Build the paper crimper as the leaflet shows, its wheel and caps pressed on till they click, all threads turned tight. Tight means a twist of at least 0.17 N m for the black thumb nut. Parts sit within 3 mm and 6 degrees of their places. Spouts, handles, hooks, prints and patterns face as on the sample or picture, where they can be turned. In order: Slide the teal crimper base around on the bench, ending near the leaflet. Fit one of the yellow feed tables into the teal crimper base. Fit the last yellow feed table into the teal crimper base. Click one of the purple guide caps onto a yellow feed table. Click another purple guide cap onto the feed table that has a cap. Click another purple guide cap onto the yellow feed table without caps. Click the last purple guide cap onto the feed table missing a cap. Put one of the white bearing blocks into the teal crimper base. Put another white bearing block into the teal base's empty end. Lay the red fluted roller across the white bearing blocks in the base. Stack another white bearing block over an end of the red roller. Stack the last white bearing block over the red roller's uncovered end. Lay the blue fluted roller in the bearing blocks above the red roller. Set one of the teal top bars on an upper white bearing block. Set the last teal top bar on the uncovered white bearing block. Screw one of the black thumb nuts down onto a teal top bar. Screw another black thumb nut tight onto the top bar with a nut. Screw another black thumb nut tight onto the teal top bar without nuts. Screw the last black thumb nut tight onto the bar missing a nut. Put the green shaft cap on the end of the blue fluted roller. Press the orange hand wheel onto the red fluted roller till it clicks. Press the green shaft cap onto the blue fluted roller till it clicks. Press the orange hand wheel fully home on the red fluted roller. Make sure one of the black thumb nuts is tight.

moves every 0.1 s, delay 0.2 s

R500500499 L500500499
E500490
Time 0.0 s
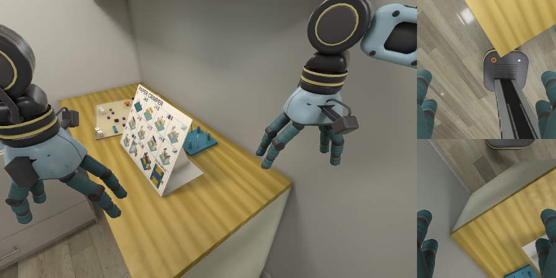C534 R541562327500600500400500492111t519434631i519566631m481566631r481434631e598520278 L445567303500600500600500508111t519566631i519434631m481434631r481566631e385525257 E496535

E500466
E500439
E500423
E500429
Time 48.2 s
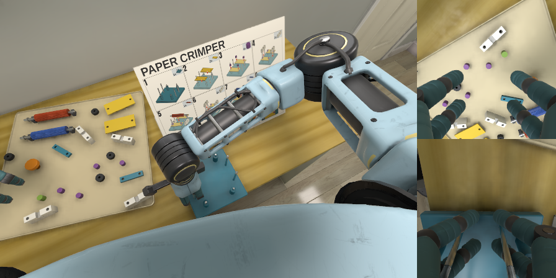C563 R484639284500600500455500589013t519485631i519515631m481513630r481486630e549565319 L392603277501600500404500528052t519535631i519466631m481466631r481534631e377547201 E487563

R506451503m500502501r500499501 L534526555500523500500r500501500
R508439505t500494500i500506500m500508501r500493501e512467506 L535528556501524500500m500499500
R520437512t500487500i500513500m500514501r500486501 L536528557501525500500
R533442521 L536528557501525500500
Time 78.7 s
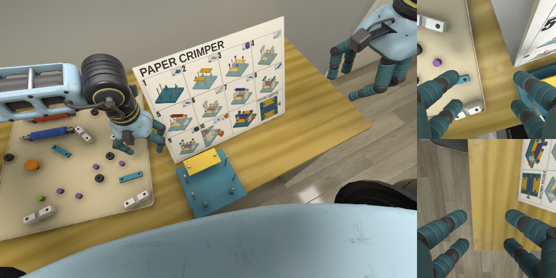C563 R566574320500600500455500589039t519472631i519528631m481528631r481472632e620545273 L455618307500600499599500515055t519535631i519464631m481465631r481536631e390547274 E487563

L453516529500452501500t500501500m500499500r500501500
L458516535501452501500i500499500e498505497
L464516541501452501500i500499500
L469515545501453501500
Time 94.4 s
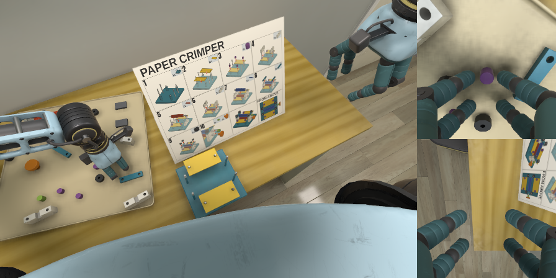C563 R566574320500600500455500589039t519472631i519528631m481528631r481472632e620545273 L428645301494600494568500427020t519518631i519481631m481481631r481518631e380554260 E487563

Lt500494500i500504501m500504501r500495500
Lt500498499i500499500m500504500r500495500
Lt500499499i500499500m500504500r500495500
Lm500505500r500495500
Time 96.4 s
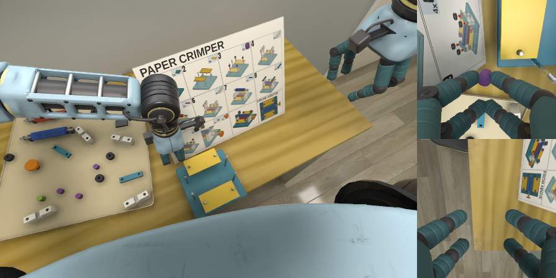C563 R566574320500600500455500589039t519472631i519528631m481528631r481472632e620545273 L475626305492600497537500407009t519510630i519485631m481494630r481504631e409549288 E487563

L543509500500512499500
L526512500
L512509500501504499500
L504504500
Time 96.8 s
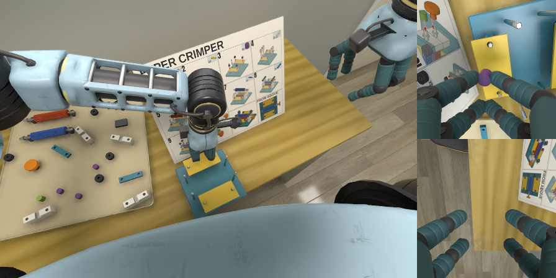C563 R566574320500600500455500589039t519472631i519528631m481528631r481472632e620545273 L493625305491600497522499403009t519510630i519485631m481494630r481504631e425550293 E487563

Lt500493497i500514494m500512494r500487493
Lt500496499i500509497m500507497r500492496
hold
hold
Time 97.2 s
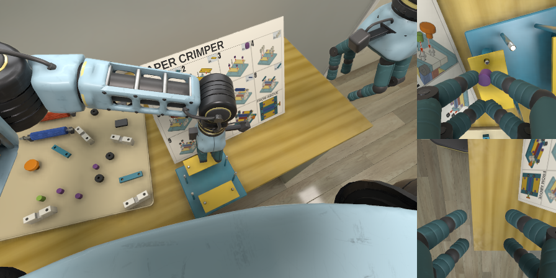C563 R566574320500600500455500589039t519472631i519528631m481528631r481472632e620545273 L497627306492600498519500402009t519510630i519485631m481493631r481504631e429551294 E487563

L502502499
L505504498
L505508498
L503510498
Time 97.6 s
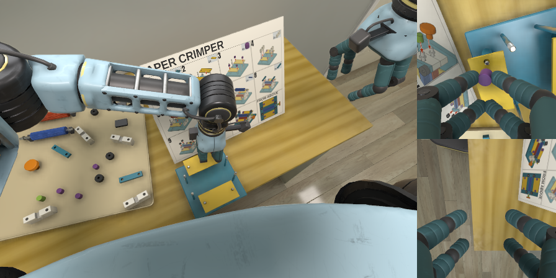C563 R566574320500600500455500589039t519472631i519528631m481528631r481472632e620545273 L497627306492600498519500402010t519511631i519485631m481493631r481505631e429551294 E487563

L501510499
L500509499
L499508499
L499507499
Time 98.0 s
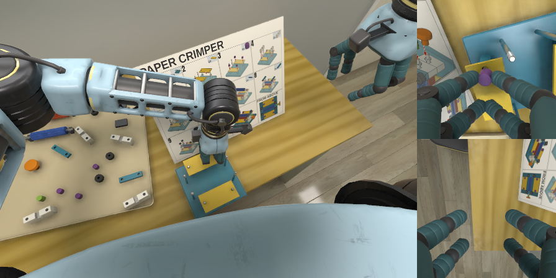C563 R566574320500600500455500589039t519472631i519528631m481528631r481472632e620545273 L498630306492600498519500402010t519511631i519485631m481493631r481505631e431553294 E487563

L499506499
L500505499
hold
hold
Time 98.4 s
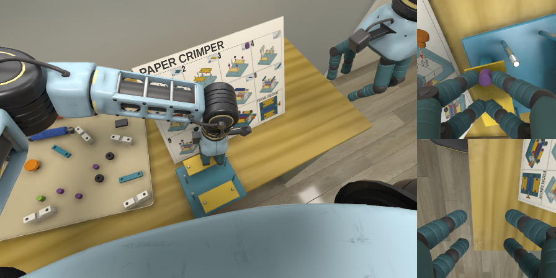C563 R566574320500600500455500589039t519472631i519528631m481528631r481472632e620545273 L498632306492600498519500402010t519511631i519485631m481493631r481505631e431554294 E487563

hold
Lt500495498i500507497m500507497r500493497
Lt500498499i500502499m500502499r500498499
Lt500501500i500499500m500499500r500501500
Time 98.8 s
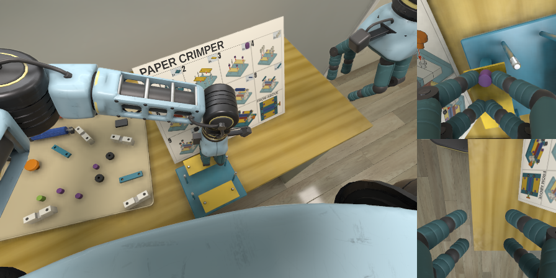C563 R566574320500600500455500589039t519472631i519528631m481528631r481472632e620545273 L499633306492600498519500402010t519511631i519485631m481493631r481505631e431555294 E487563

Lt500503500i500497500m500497500r500503500
L499500499t500505500i500495500m500495500r500505500
Lt500506500i500494500m500492500r500511500
Lt500503500i500498500m500493500
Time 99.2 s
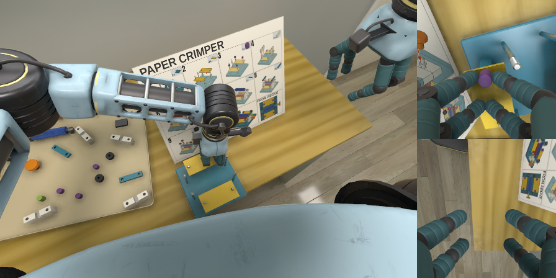C563 R566574320500600500455500589039t519472631i519528631m481528631r481472632e620545273 L499633306492600498519500402013t518513631i519484631m481491631r481506631e431555294 E487563

Li500502500m500495500
L499498499
L498492499
L498485499t500495500i500504500m500505500r500495500
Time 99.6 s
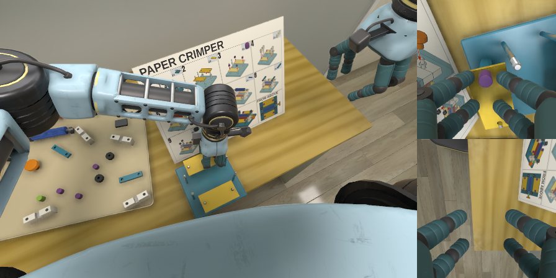C563 R566574320500600500455500589039t519472631i519528631m481528631r481472632e620545273 L499633306492600498519500402021t518518631i519480631m481484631r481516631e431555294 E487563

L498486499i500504500m500505500
Lt500495500i500504500m500505500r500495500
L499495499t500495500i500504500m500505500r500495500
L499498499t500495500i500504500m500505500r500495500
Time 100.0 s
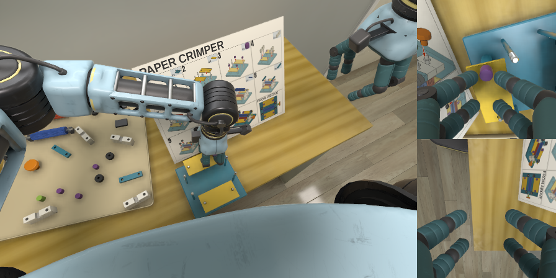C563 R566574320500600500455500589039t519472631i519528631m481528631r481472632e620545273 L498630306492600498519500402014t518514631i519484631m481486631r481514631e430553294 E487563

Lt500495500i500504500m500505500r500495500
Lt500495500i500504500m500505500r500495500
Lt500496500i500504500m500505500r500495500
Lt500497500i500504500
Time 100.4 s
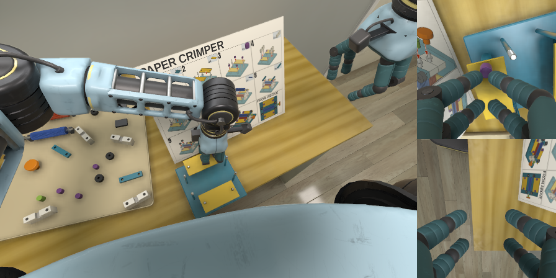C563 R566574320500600500455500589039t519472631i519528631m481528631r481472632e620545273 L498629306492600498519500402003t518509631i519489631m481491631r481509631e430553294 E487563

L499502499i500504500
L499505499i500501499r500496498
L499509499t500496498i500505498m500508497r500492497
L499511500
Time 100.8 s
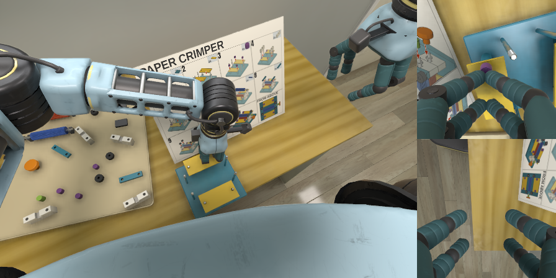C563 R566574320500600500455500589039t519472631i519528631m481528631r481472632e620545273 L498629306492600498519500402000t518505631i519492631m481493632r481507632e430553294 E487563

L499514501t500490495i500516493m500518491r500482491
L499516502t500483491i500526485m500528483r500472483
L498516502t500479489i500530481m500532478r500468478
hold
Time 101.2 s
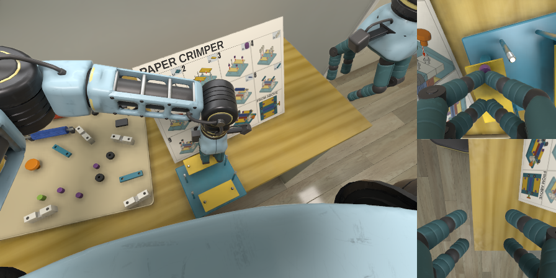C563 R566574321500600500455500589039t519472631i519528631m481528631r481472632e620545274 L498631307493600499519500402000t518504630i519492631m481495632r481505632e430554295 E487563

hold
Li500531480
hold
hold
L499509501
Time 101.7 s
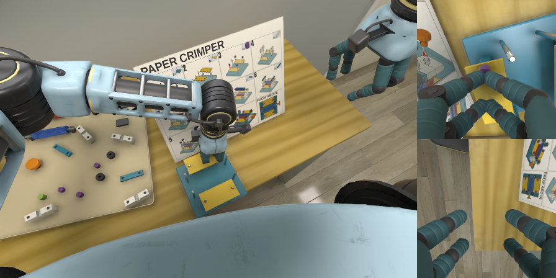C563 R566574321500600500455500589039t519472631i519528631m481528631r481472632e620545275 L499631307494600499518500402000t518504630i519492631m481495632r481505632e430554296 E487563

L499503501t500481490i500530481m500530479r500470479
L499500500t500487493i500523487m500522485r500478485
L498496500t500502499i500507496m500505495r500495495
L492487499500500502500t501511501i500495500m500493499r500508499
L484478498500501501500t501509502m500493500r500507500
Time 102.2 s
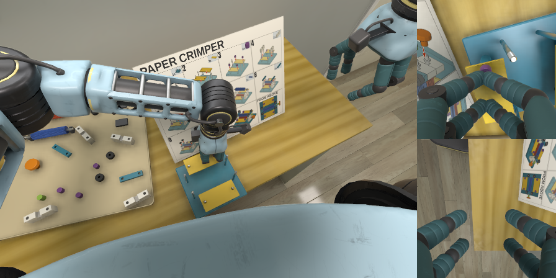C563 R566574321500600500455500589039t519472631i519528631m481528631r481472632e620545274 L498630306493600499519500402000t518502629i519492631m481495632r481505631e430553295 E487563

L464477496500502501500t500514502i500486501m500486501r500514501
L446484495500504501500
L432493496500504500500
L425501496500505500500t500503500m500496500r500504500
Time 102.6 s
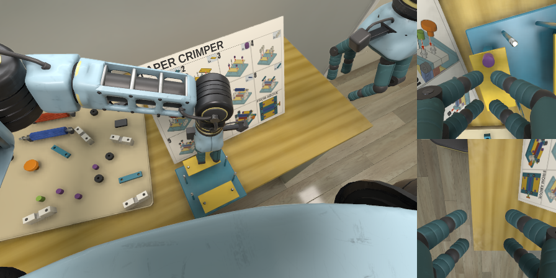C563 R566574320500600500455500589039t519472631i519528631m481528631r481472632e620545273 L494626306492600499518500402010t519514631i519487631m481488631r481513631e425550293 E487563

L423504495500505500500i500499500
L422506495499505501500
L423506494499505501500
L422507494499505501500e445494453
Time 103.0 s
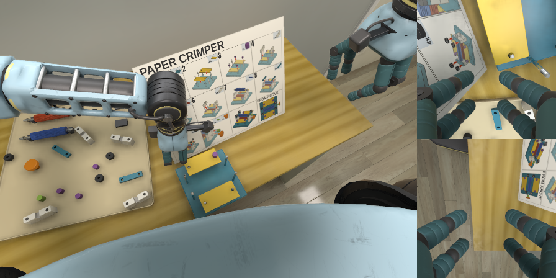C563 R566574320500600500455500589039t519472631i519528631m481528631r481472632e620545273 L473624305492600500513501401025t518521631i519479631m481479631r481521631e406547286 E487563

L422507494500505501500e451495450
L422507495500505500500e455496446
L422507495500505501500
L422507495500505501500
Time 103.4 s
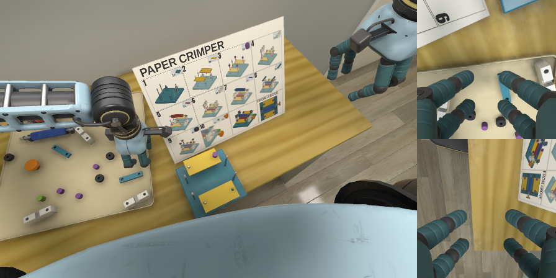C563 R566574320500600500455500589039t519472631i519528631m481528631r481472632e620545273 L450627304492600500508500400026t518521631i519479631m481479631r481521631e389546273 E487563

L422509495499506501500
L425512495499505501500
L436520496500505501500
L452525496500504501500
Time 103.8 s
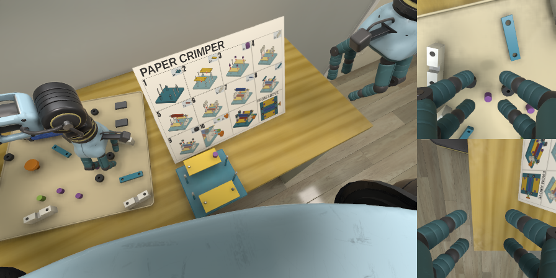C563 R566574320500600500455500589039t519472631i519528631m481528631r481472632e620545273 L426628303492600500502500400026t518521631i519479631m481479631r481521631e377546255 E487563

L470522497
hold
hold
hold
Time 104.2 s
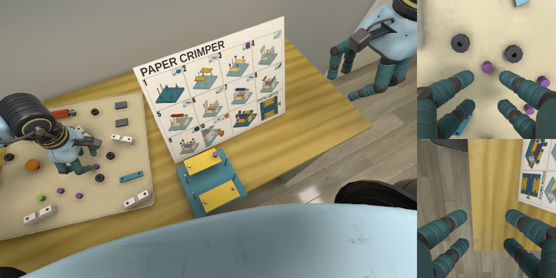C563 R566574320500600500455500589039t519472631i519528631m481528631r481472632e621545273 L409635302492600500498500400026t518521631i519479631m481479631r481521631e374548245 E487563

L499500499
hold
L499501499
L500506499
L500512499
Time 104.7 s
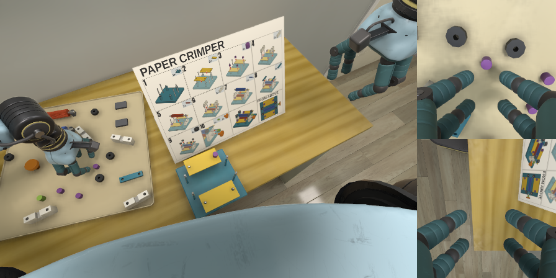C563 R566574320500600500455500589039t519472631i519528631m481528631r481472632e620545273 L408636302491600500497500400026t518521631i519479631m481479631r481521631e373549244 E487563

L501519499
L500523499e503504510
L500520499
L500514499t500494500i500505500m500505500r500495500
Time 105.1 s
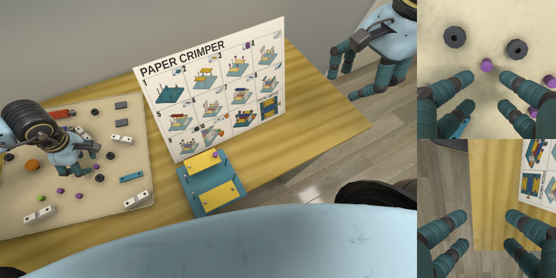C563 R566574320500600500455500589039t519472631i519528631m481528631r481472632e620545273 L408639302491600500497500400026t518521631i519479631m481479631r481521631e374550246 E487563

hold
L500504498t500494500i500505500m500505500r500495500
L500502499t500494500i500505500m500506500r500495500
Lt500494500i500505500m500505500r500495500
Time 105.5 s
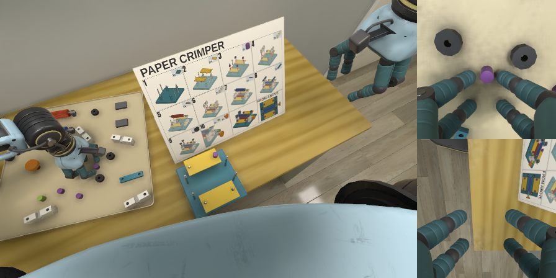C563 R566574320500600500455500589039t519472631i519528631m481528631r481472632e621545273 L408645302491600500497500400018t518517631i519482631m481482631r481518631e375551248 E487563

Lt500494500i500505500m500505500r500495500
Lt500499499i500500499m500506500r500495500
Lm500505500r500495500
Lm500506500r500495500
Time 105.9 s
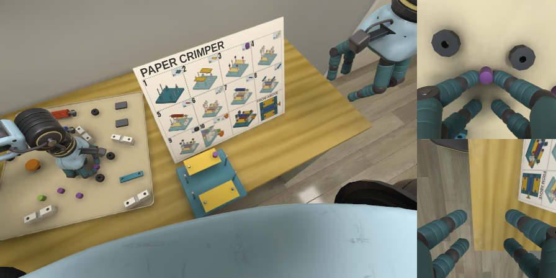C563 R566574321500600500455500589039t519472631i519528631m481528631r481472632e620545274 L408645302491600500497500400012t518513632i519485632m481488631r481513631e374551248 E487563

L500499500m500505500r500495500
L502488499501501500500t500495499i500505499m500504498r500496498
L507476499501503500500t500490497i500513496m500511494r500489494
L524468499500508500500t500487495i500519492m500517490r500483490
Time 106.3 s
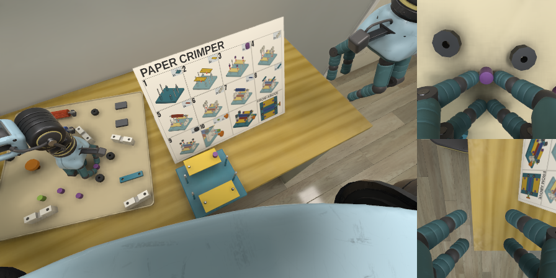C563 R566574321500600500455500589039t519472631i519528631m481528631r481472632e620545273 L408645302492600500497499400013t518515631i519485631m481493632r481508632e375551248 E487563

L543466499500514500500t500488494i500520491m500517490r500483490
L559471499500519500500t500487494i500520491m500517490r500483490
L567477499500522500500t500488495r500483491e517491539
L571481499500523500500e523491547
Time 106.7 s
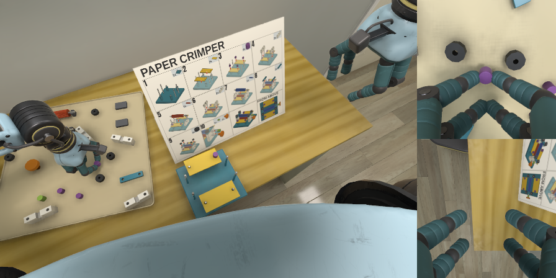C563 R566574320500600500455500589039t519472631i519528631m481528631r481472632e621545273 L414637302492600501490500400009t518511631i519486631m481495630r481506630e375549248 E487563

L572484499500523500500e529491551
L573484499500523499500
L573484499500523499500
L573484498500523499500
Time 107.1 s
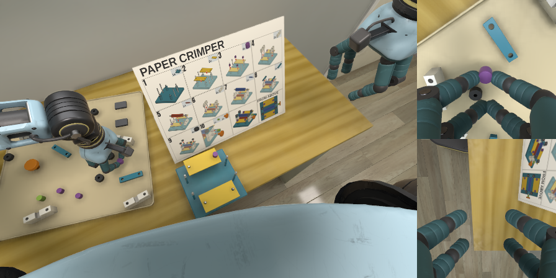C563 R566574320500600500455500589039t519472631i519528631m481528631r481472632e620545273 L432631302491600503470500405009t518511630i519486631m481495630r481506630e381546261 E487563

L573485498499523499500
L573487498500523499500
L571490499500522499500
L560500498500520499500
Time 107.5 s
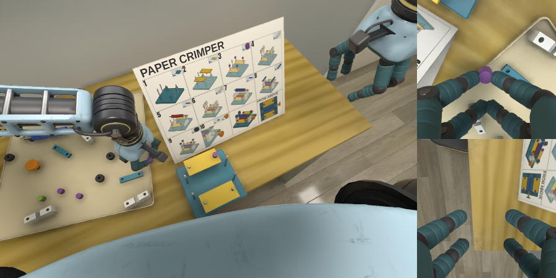C563 R566575320500600500455500589039t519472631i519528631m481528631r481472632e620545273 L457626302492600505445500416009t518511630i519486631m481495630r481506630e393545277 E487563

L546509498500517499500
L528512498500512499500
L514509499
hold
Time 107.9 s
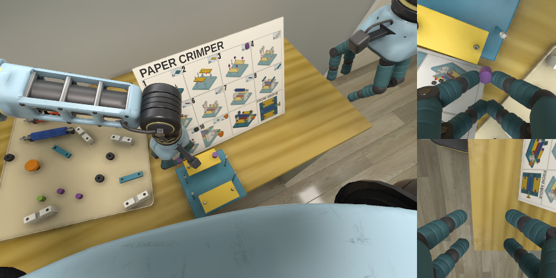C563 R566575320500600500455500589039t519472631i519528631m481528631r481472632e620545273 L476625302493600506428499430009t518511630i519486631m481495630r481506630e408546287 E487563

hold
hold
L500500499
hold
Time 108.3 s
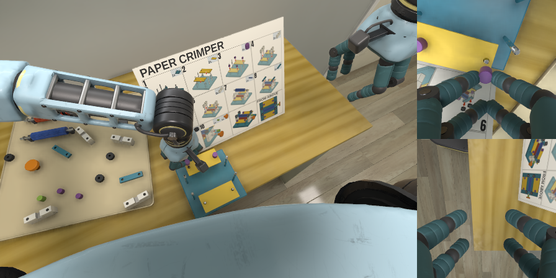C563 R566575320500600500455500589039t519472631i519528631m481528631r481472632e620545273 L480627302494600506424500435009t518511630i519486631m481495630r481506630e412548289 E487563

hold
L500502497
L501504495
L501507495
L501509496
L500510498
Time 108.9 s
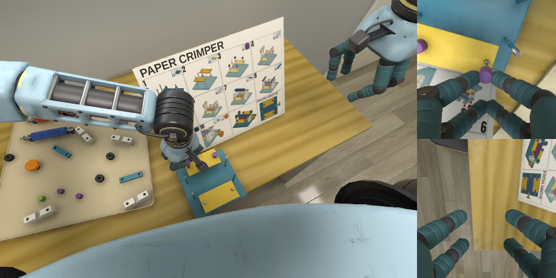C563 R566575320500600500455500589039t519472631i519528631m481528631r481472632e620545273 L481628302494600506424500435009t518511630i519486631m481495630r481506630e412548289 E487563

L500509499
L499508499
L499507499
L499506499
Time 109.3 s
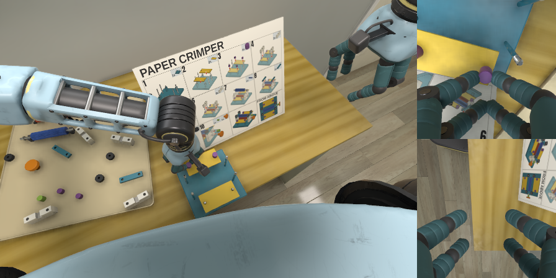C563 R566575320500600500455500589039t519472631i519528631m481528631r481472632e620545273 L481631301495600506424500435009t518511630i519486631m481495630r481506630e413549290 E487563

L499505499
hold
hold
hold
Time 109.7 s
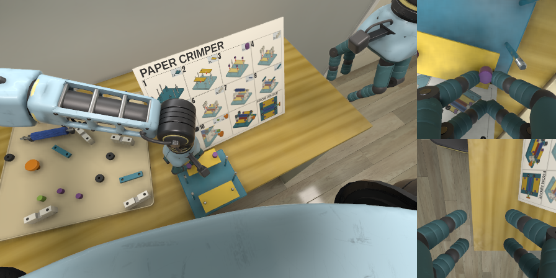C563 R566575320500600500455500589039t519472631i519528631m481528631r481472632e620545273 L481633302494600506424500435009t518511631i519486631m481495630r481506630e413551290 E487563

Lt500492496i500516493m500513493r500487493
Lt500497499i500505498m500505498r500495498
Lt500501500i500499500m500499500r500501500
Lt500503500i500497500m500497500r500503500
Lt500505500i500495500m500495500r500505500
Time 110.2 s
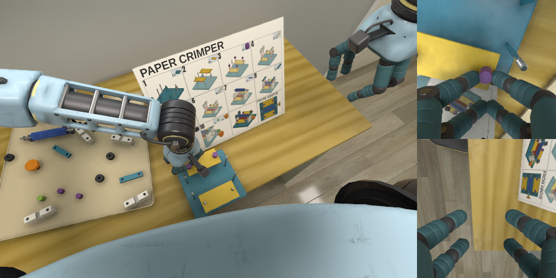C563 R566575320500600500455500589039t519472631i519528631m481528631r481472632e620545273 L481633302495600506424500435009t518512631i519486631m481495630r481506630e413551290 E487563

Lt500506500i500494500m500490500r500509500
Lt500503500i500497500
Li500501500
L500498498t500499500
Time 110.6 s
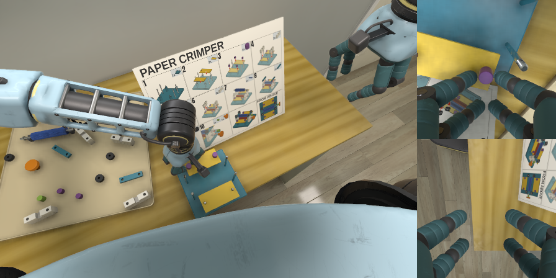C563 R566575320500600500455500589039t519472631i519528631m481528631r481472632e620545273 L481633302495600506424500435017t518516631i519483631m481491631r481510630e413551290 E487563

L500492498m500498500r500502500
L501486498t500496500i500504500m500504500r500496500
L500486499t500496500i500504500
L500491499t500496500i500504500
